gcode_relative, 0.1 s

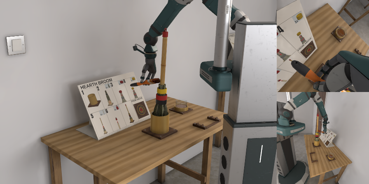R 338 442 262, -39 46 -80, 52 -61 -60, 11, tips 16 31 125, 21 57 125, 5 57 124. Base. Camera -1280 629 719, 95 -9 -30, -10 -100 0

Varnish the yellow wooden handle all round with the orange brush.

G91 G1 X1.1 Y0.9 Z0.4 A0.0 B0.0 C0.0 S0.0
